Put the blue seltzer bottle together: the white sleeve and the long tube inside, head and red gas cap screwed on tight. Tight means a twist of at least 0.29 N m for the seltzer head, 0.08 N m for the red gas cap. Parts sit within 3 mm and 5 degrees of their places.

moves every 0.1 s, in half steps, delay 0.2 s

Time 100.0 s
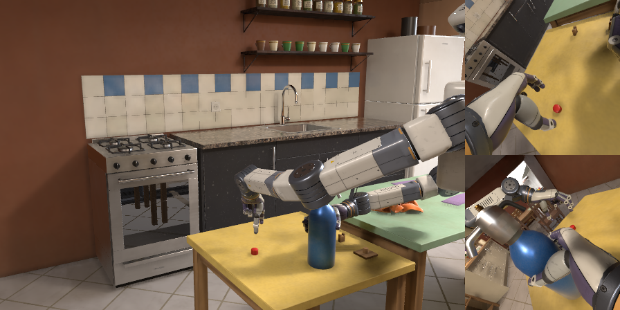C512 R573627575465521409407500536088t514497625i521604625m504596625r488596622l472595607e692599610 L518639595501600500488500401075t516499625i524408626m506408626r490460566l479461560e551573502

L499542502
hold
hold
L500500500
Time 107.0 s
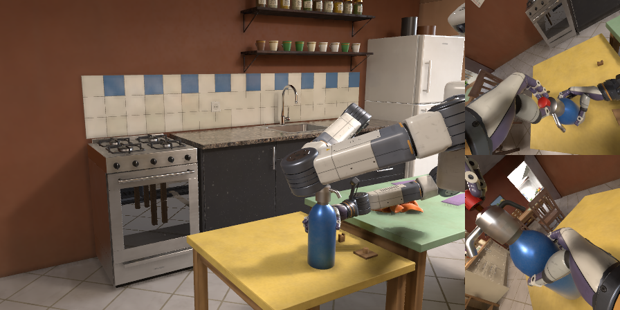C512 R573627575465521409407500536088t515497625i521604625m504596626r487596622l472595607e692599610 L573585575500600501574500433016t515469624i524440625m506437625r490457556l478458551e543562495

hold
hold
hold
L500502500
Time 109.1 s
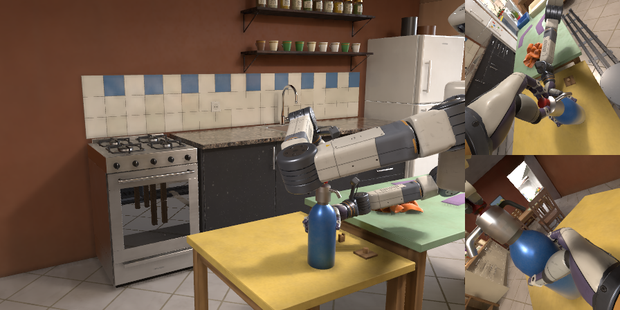C512 R573627575465521409407500536087t515497625i521604625m504596626r487596622l472595607e692599610 L573586574499600500415499447016t515470624i524440625m506438625r490457556l478458551e539556486

L500502500498610499500
L499502502498610499500e522462591
L499502502498612499500e517426587
L499502502499604502500e515406574
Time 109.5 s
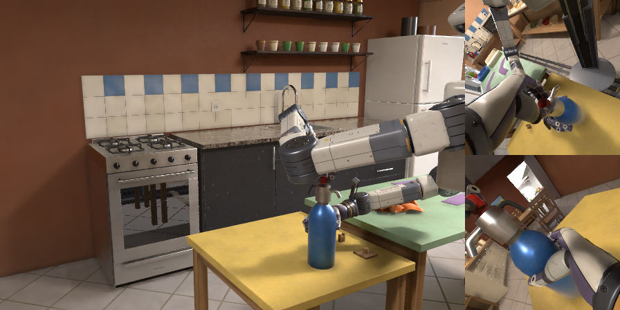C512 R573627575465521409407500536087t515497625i521604625m504596626r487596622l472595607e692599610 L573586574500600500402500519016t515470624i524441624m506438624r490457556l478458551e543553504

L500502500499568502500e512432547
L500502500
L500502500498508499500
hold
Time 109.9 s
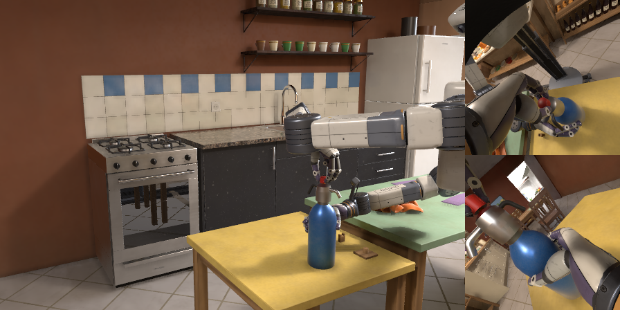C512 R573627575465521409407500536087t515497625i521604625m504596626r487596622l472595607e692599610 L573586574499600500422499563016t516470624i524441624m506438624r490457556l478458551e545540514

hold
L503502500500500500500t500492498i499503499m500503499
L503502500500492500500t500501500i500501500m500501500e495484496
L501502498500458500500t500502500i500498500m500498500e482480471
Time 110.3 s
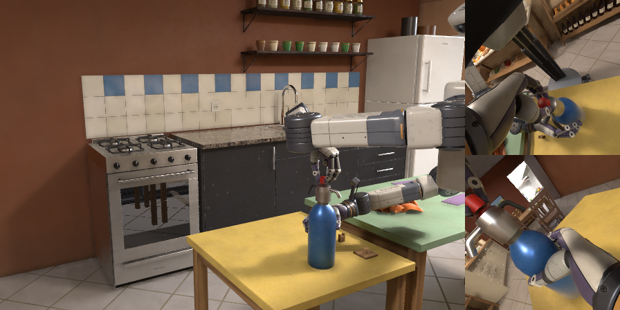C512 R573627575465521409407500536087t515497625i521604625m504596626r487596622l472595607e692599610 L572586574500600500422500563016t516470624i524440624m506438624r490457556l478458551e545540514

L500502500500418500500t500503500i500495500m500495500
L501502498500394500500t500506500i500490500m500492500r500501502l500501501
L501498498503388500500i500491501r500503503l501502505
L501498498503386500500t500503500m500495501r500502506l500501503
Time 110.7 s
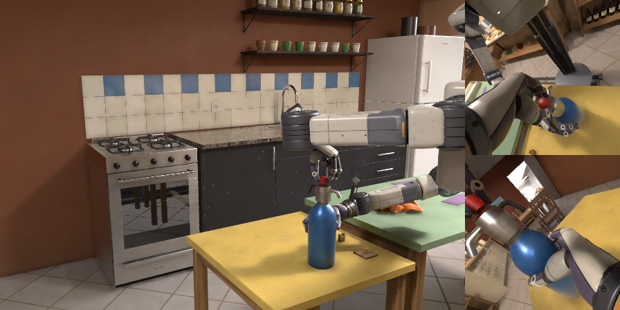C512 R573627575465521409407500536087t515497625i521604625m504596626r487596622l472595607e692599610 L573587574499600499403499523025t516475624i523436625m506433624r490458556l478458551e540539504

L500498500503386500500r500501504l501502504
L502498501501388498500i500499500r500500503l501502503e482484410
L502498501501392498500i500499500r500500502
L502496501503400500500r500500502l500500502
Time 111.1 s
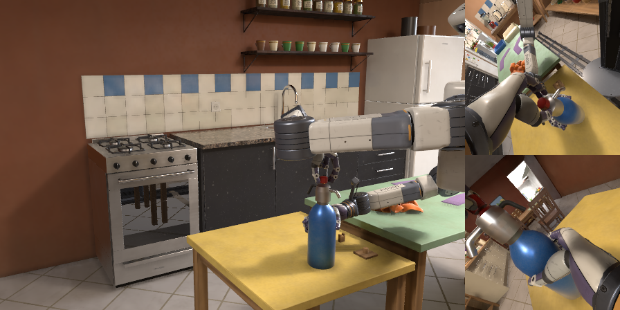C512 R573627575465521409407500536087t515497625i521604625m504596626r487596622l472595607e692598610 L573587574499600499415498448033t516478624i524430625m506429625r490460562l479461556e535539486

L502498501503406500500r500500502
L500498503503412500500r500500502l500500501e497462476
L500498503503418500500r500500502l500500502
L500498503503420500500e500478506
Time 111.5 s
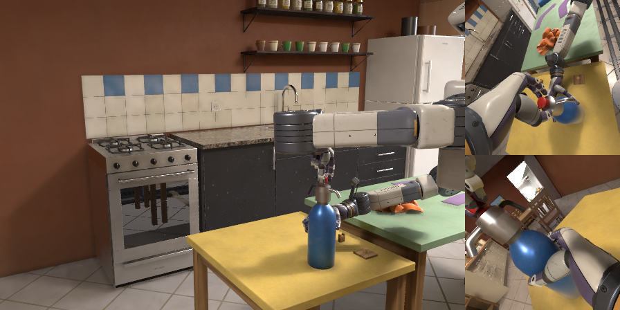C512 R573627575465521409407500536087t515497625i521604625m504596626r487596622l472595607e692598609 L573587574499600499464499407034t516478624i524429625m506429625r490460564l479461558e534532476

L502500501500414500500
L500498503500406500500
L497498503500398500500
L497500503500392500500e512506587
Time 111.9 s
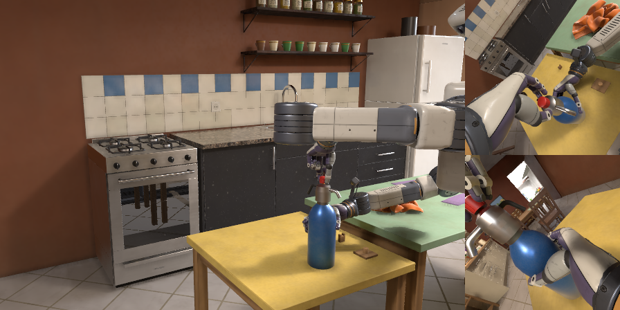C512 R573627575465521409407500536087t515497625i521604625m504596626r487596622l472595607e692599610 L573587574500600499522499402034t516478624i524429625m506429625r490460566l478461560e534530480

L497500503500388500500
L497500503499386502500e529508613
L499500502499402502500e529498597
L500500500497442503500
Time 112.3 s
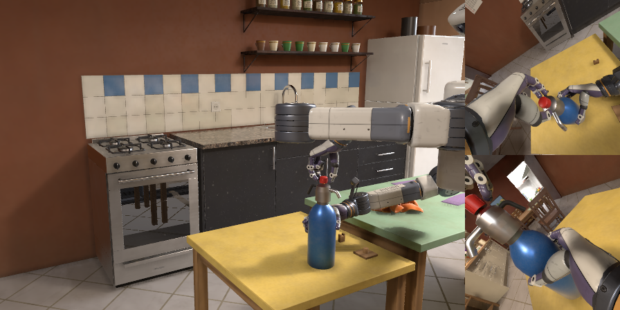C512 R573627575465521409407500536087t515497625i521604625m504596626r487596622l472595607e692599610 L573586575501600501582500443034t516478624i524429625m506429625r490460566l478461560e538532498

hold
hold
hold
Lt499497500i500504500m500504500
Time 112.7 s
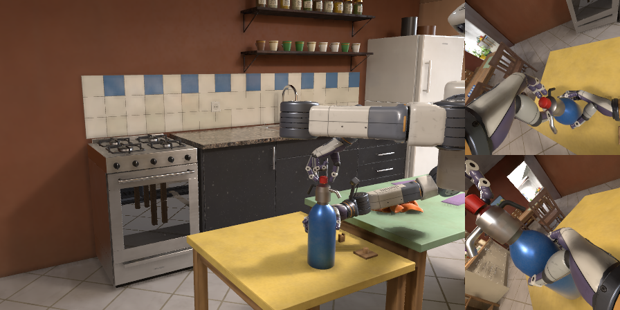C512 R573627575465521409407500536087t515497625i521604625m504596626r487597622l472595607e692599610 L573586575499600500594501466034t516478624i524429625m506429625r490460566l478461560e540531505

L500500500500500500500t499496500i500505500m500505500
Lt500496500i500505500m500505500
L500500500t500496500i500505500m500505500
Lt500496500i500505500m500505500
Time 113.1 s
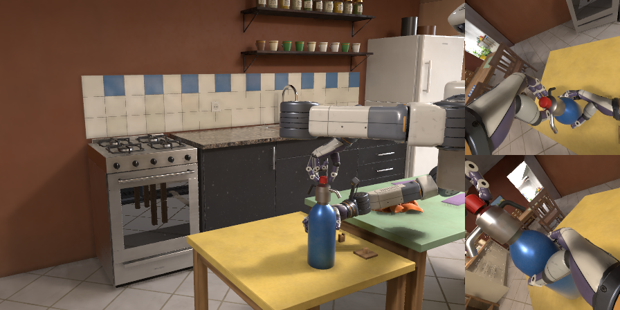C512 R573627575465521409407500536087t515497625i521604625m504596626r487597622l472595607e692599610 L573586575499600500594501466026t515474624i524434625m506433625r490460566l478461560e540531505

Li500505500m500505500
Lt500496500i500506500m500501500
L500500500t500496499i500502499m500503499l500500499
Lt501490497i499505498m500506497r500499498l501499498
Lt501488497m500507497r500500497l501500497
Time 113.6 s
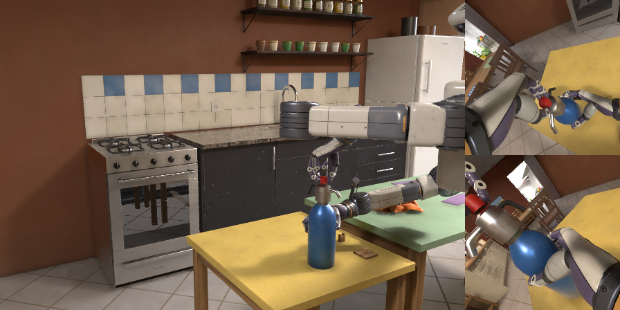C512 R573627575465521409407500536087t515497625i521604625m504596626r487596622l472595607e692598610 L572586575499600500594500466017t515470624i524438625m506437625r490459565l479461559e540531505

Lt501489497l501499497
Lt501489497i499506498m500507498r500500497
L500498500501502498500r500500497l501500498
L500500500500534497500t501488497i499507498l500500498
Ri499491503m501489500r500495501 L502500501500576497500m500507497r500500497l500500498e475486428
L500500500500604500500l500500498
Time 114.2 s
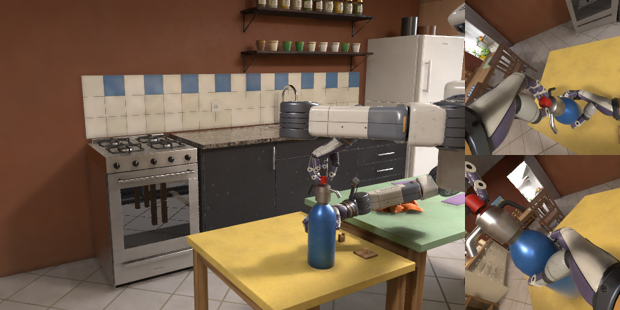C512 R573627575465521409407500536087t515497625i521604625m504596626r487596622l472595607e692598610 L573586575500600500591500459017t515470624i524439625m506438626r491460561l479461555e540531503

L501500498500612500500t501486496m500507497r500499497l500499498
L501500498501610498500t501484495i499507498m500508497l500499498e483492403
L503500500501610498500i498508498r499499498e490480420
Re498496509 L503500500501600498500r499499499l500499499e496456446
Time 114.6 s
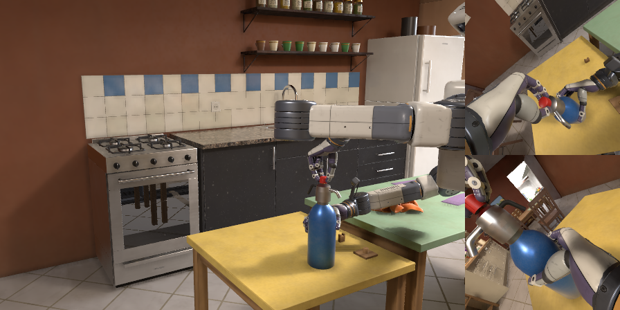C512 R573627575465521409407500536086t515498625i520603625m504597626r487597622l472595607e692598609 L573586575500600499541499409016t515470624i524439625m506438625r491459558l479460553e535529485

L503500500501588498500l500499499e502448473
L502500501501578498500
L502500501501574498500t502484495i499508497r500499499
L500500500501574498500
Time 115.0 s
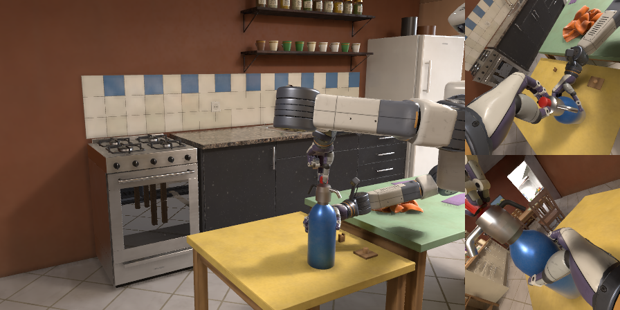C512 R573627575465521409407500536086t515498625i521603625m504597626r487597622l472595607e692598611 L573586575499600499479499402016t515470624i523439626m506438625r490458557l478458551e535521478

L500500497501576498500
L501500498498584499500e499542531
L503500500498596499500
L503500500500606500500e509532572
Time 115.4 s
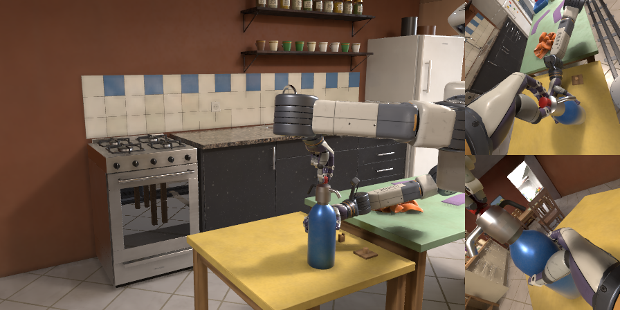C512 R573627575465521409407500536086t515498625i520603625m504597626r487597623l472595607e692598610 L573586575500600500433500426016t515470624i524440625m506438625r490458556l478458551e534528481

L501500498501610498500
L501500498500612500500e522512593
L501500498500614500500
L500500500499614502500e537498601
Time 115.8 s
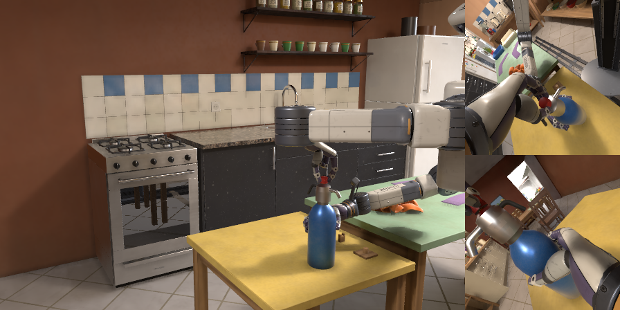C512 R573627575465521409407500536086t515498625i521603625m504597626r487597623l472595607e692598611 L573587575500600501401500490016t515470624i524440625m506439625r490458556l478458551e537533496

L500500500499614502500
L501500498499588502500
L501500498499546502500
hold
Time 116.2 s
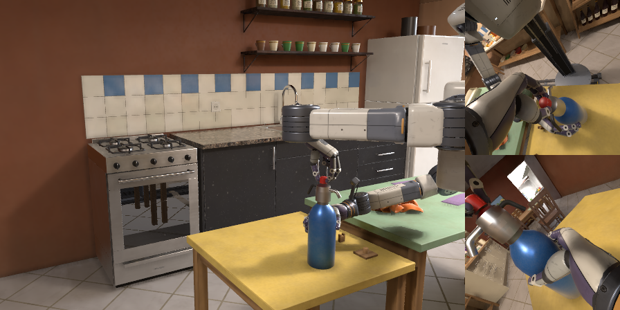C512 R573627575465521409407500536086t515498625i521603625m504597626r487597623l472595607e692598610 L573586575501600501419501558016t516471624i524440625m506439625r490458556l478458551e544534513

R497502500500500497500
hold
hold
Lt499488497i499504499m500505498
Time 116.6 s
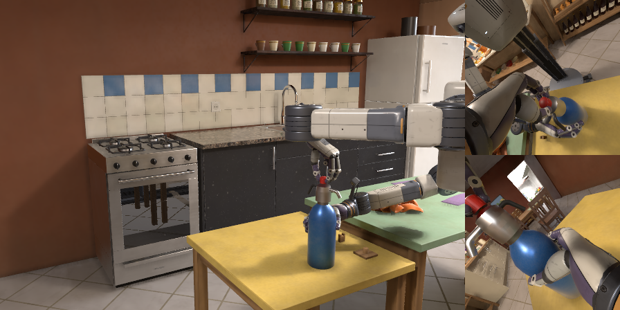C512 R573627575465521409407500536086t515498625i521603625m505597626r487597623l472595607e692598611 L573587574501600500422501563016t517471624i524440625m506439625r490458556l478458551e545534514

L500500500499492502500t500496499i500501499m500501499
L500500500499456502500t500501500i500499500m500499500e484494467
L500500500500416503500t500503500i500497500m500497500
L498500499500392503500t500504500i500493500m500493500r500500501
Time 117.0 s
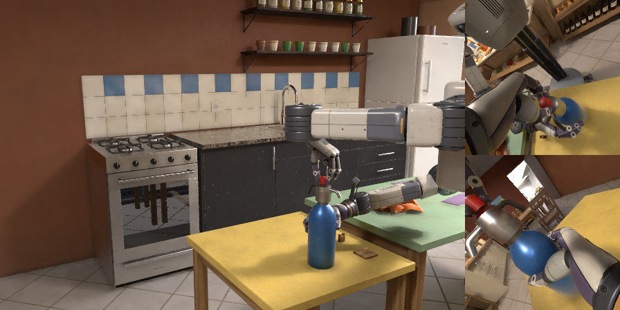C512 R573627575465521409407500536086t515498625i521603625m505597626r487597623l472595607e692598611 L573587575501600500417501555019t516473624i524439625m506439625r490458556l478458551e544534513

L498500499499388502500t500506499i500490500m500491500r500502503l500502504e465498406
L498500499500388500500t500506499r500502506l500501503
L497500500500386500500t499503500r500501504l501502506e473478400
Rt501531500i501491502m499488499 L498502499500388500500t499499500i500499500r500500503l501501504
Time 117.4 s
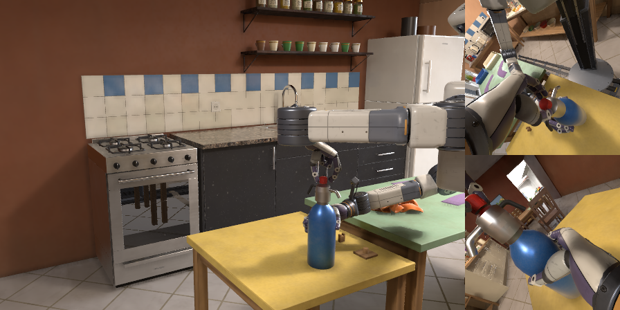C512 R573627575465521409407500536086t515498625i520603625m505597626r487597623l472595607e691597610 L573586575500600499401500484034t516479624i524430625m506430625r490460559l478460554e537533495

L499498502502392501500r500500502l501501504e489456421
L499498502503402500500t500498500r500500502l500500502e498440448
L499498502503416500500r500500502l500500502
L500500500503424500500r500500502
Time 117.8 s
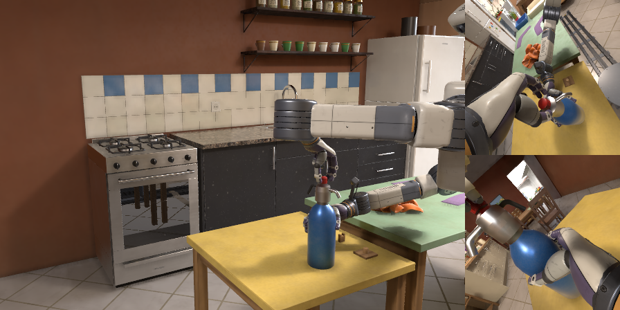C512 R573627575465521409407500536086t515498625i521601625m504597626r487597623l472595607e691598611 L573587575500600499437499422035t515478624i524429625m506429625r490460563l479461558e534525481

L500500500500428500500r500500502
L500500500500430500500r500500502e501488498
L499500502500430500500
L499500502500422500500
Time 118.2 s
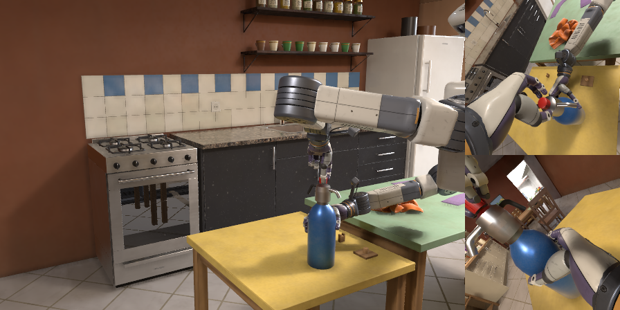C512 R573627575465521409407500536086t515499625i521601625m504597626r487597622l472595607e691598611 L573587575500600499482499402034t515478624i524429625m506429625r490460565l479461560e535517479

L499498502500412500500
L499498504502402501500
L497500503500394503500e515502587
L499500502499390502500
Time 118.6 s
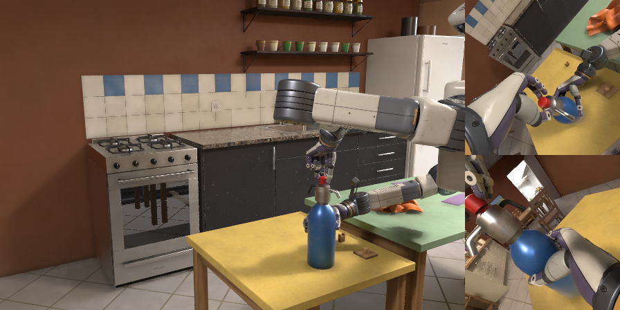C512 R573627575465521409407500536086t515499625i521601625m504597626r487597622l472595607e691598611 L573586575501600500539499408034t515478624i524429625m506429625r490460566l479461560e536519485

L499500502499388502500e530500608
L500500500499402502500
L500500500499442502500
hold
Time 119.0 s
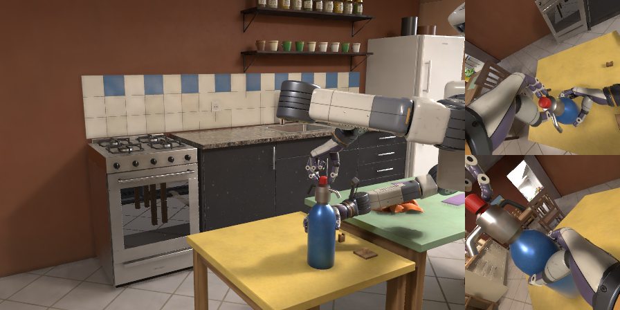C512 R573627575465521409407500536086t515499625i521601625m504597626r487597622l472595607e691598611 L573586575500600501591500458034t515478624i524429625m506429625r490460566l479461560e540520504

hold
hold
Lt500497500i500503500m500503500
Lt500496500i500504500m500505500
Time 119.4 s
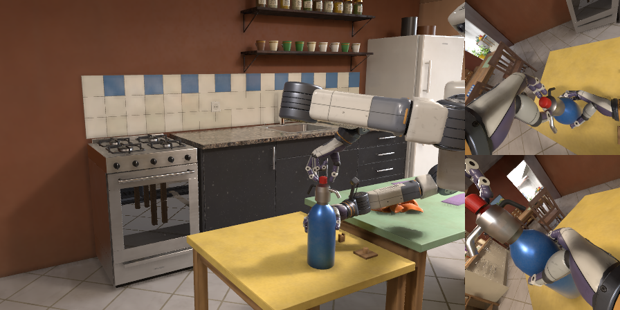C512 R573627575465521409407500536086t515498625i521601625m504597626r487597622l472595607e691598611 L573586575500600501594500466034t515478624i524429625m506429625r490460566l479461560e541520506

Lt500496500
Lt500496500i500504500m500505500
Lt500497500i500504500m500505500
Lt500497500i500504500m500505500
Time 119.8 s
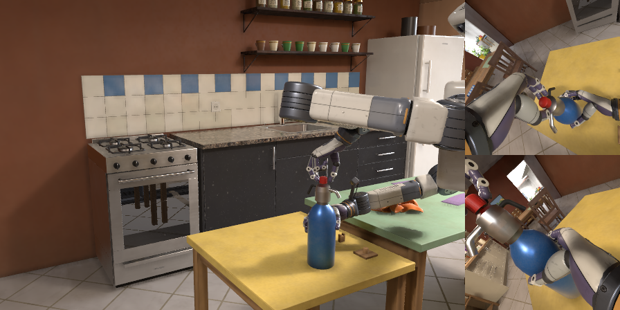C512 R573627575465521409407500536086t515498625i521601625m504597626r487597622l472595607e691598611 L573586575500600500594500466025t515474624i524433625m506434625r490460566l479461560e541520506

Lt500497500i500504500m500499500
Lt500496500i500504500
Lt500501500i500499500m500501499
Lt500495499i499502499m500505499r500500499l500500499
L500502500498502499500t501489497i499505498m500508498r500500497l500500497
L500502500498534499500t501488497m499508498l501500497
L500500500498576499500i499506499r500500497e478490433
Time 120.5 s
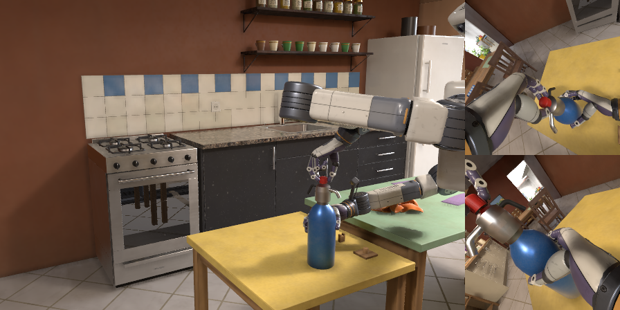C512 R573627575465521409407500536086t515498625i521601625m504597626r487597622l472595607e691598611 L573586575500600500594500466019t515471624i524436625m507436625r490460566l479461559e541520506

R500500500 L500500497500604500500r500500497l501499497
L500500497501610498500t500487496i499506498m500508497e474494395
L501500498501608498500t500486496i499507498r500500497
L501500498501602498500t499485496m500509497r500500497l500500498e492488427
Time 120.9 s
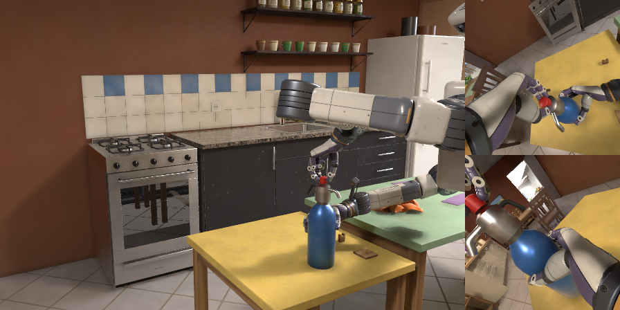C512 R573627575465521409407500536086t515499625i521601625m504597626r487597622l472595607e692598611 L573586575500600499565499424017t516469624i524438625m505437625r490460562l479460555e537519491

L501500498501592498500t499485495l500500498
L501500498501582498500r500499497l500500498e499482465
L498500499501576498500
L498500499500572497500
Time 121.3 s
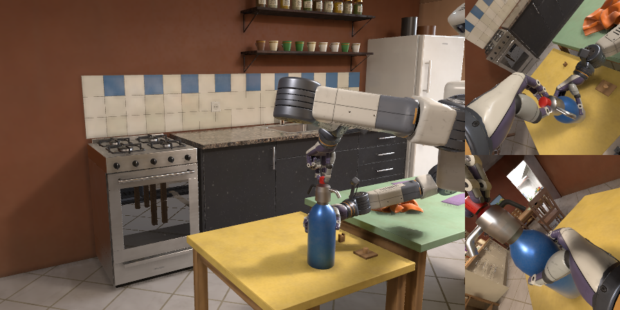C512 R573627575465521409407500536086t515498625i521601625m504597626r487597622l472595607e692598611 L573586575500600499503499400016t515469624i524438625m506437626r490460558l479460553e535517479

L500500500500572497500m500509496r499499499l500499499e497518503
L500500500501574498500
L500500500501578498500
L498500499500588500500r500498499l500499499
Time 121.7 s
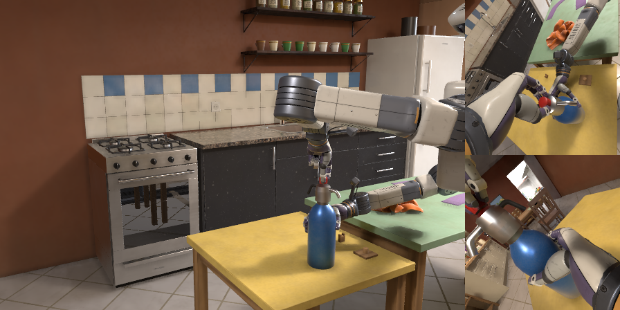C512 R573627575465521409407500536086t515498625i521601625m504597626r487597623l472595607e692598611 L573586575500600499455499411016t515469624i524438625m505437625r490459557l479459552e535520479

L500500500500600500500t500488496i499505498m501508497e504548559
L500500500498608499500t500486496i499506498
L500500500500612497500t500485495m500509496e518522592
Rt500531500i499493502m500487500r501495501 L500500500501614498500t500487496i499504499m500508497
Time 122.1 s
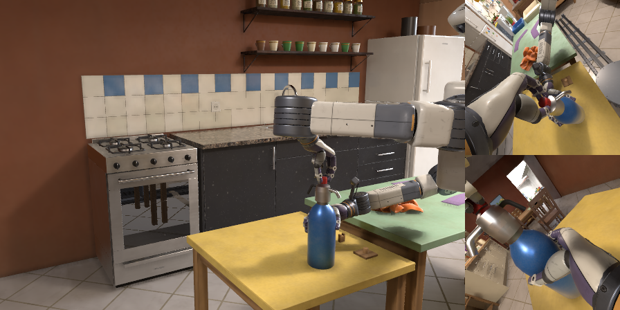C512 R573627575465521409407500536086t515498625i521601625m504597626r487597623l472595607e692597611 L572586574500600499411499454017t515470624i524439625m506438625r490457556l478458551e536529490

L500500500500614500500t501485496i499505499e533504603
L500500500499614502500t501484495m500509496
L500500500499604502500i499505498e540494585
L500500500499566502500
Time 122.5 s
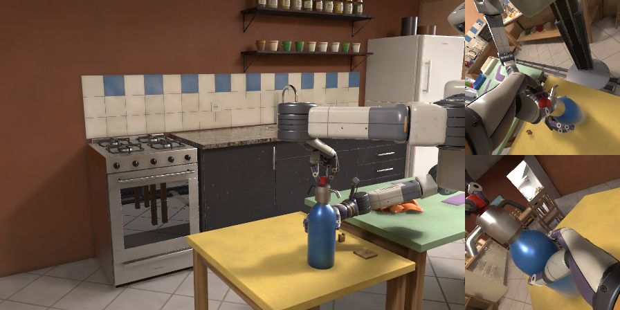C512 R573627575465521409407500536086t515499625i521603625m504597626r488598623l472595607e692598611 L572586574501600500404501528017t515470624i524439625m507438625r490457556l478458551e542532508

L498500499499526502500
hold
hold
Lt500485495m499508497
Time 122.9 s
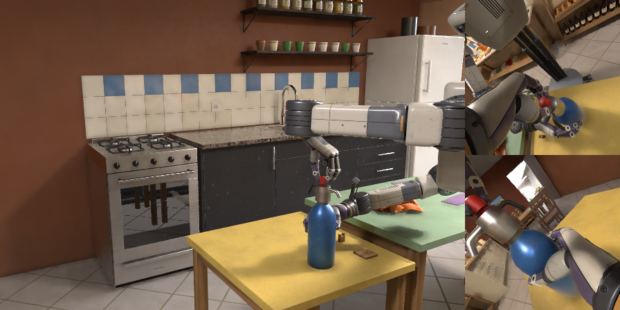C512 R573627575465521409407500536086t515499625i521603625m504597626r488598623l472595607e692598611 L572587575501600499422501563016t515470624i524439625m507438625r490457556l478458551e545531515

Lt500493498i500502499m500504498
L500500500500492500500t500501500i500499500m501500500
L501500498500458500500t500502500i500497500m501498500
L500500497500418500500t500504500i500495500m500496500e466500436
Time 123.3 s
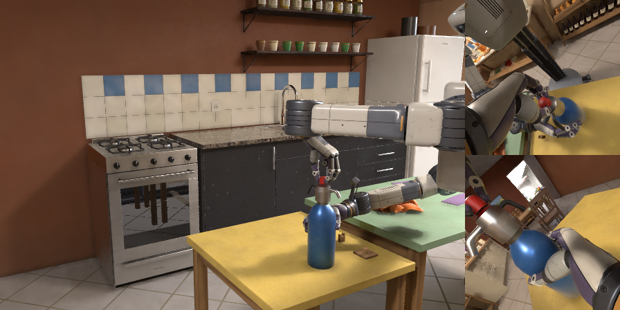C512 R573627575465521409407500536086t515499625i521603625m504597626r488598623l472595607e692598611 L572587575500600499422501563017t515471624i524439624m506438625r490457556l478458551e545531515

L498500499500394500500t500506500i500493500m499491500r500502502l500501502
L498500499502386501500t501506500i500494501r500501504l500501503e465492400
Rr500496500 L501500498502386501500t500503500i500496501m500495500r500502507l501502506
L500498500500386500500l501501503e476476402
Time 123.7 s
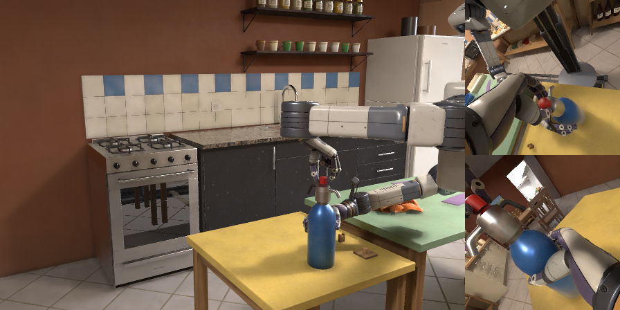C512 R573627575465521409407500536086t515499625i521603625m504597626r488598623l472595607e692598611 L572587574500600499401500513029t515476624i524432625m506431625r490458557l478459551e538531500

L500498500500388500500i500499500r500500504
Rr500495501 L499500502502392501500r500500502l500500502
L502498501503406500500i500499500r500500502e499438449
L502498501503418500500
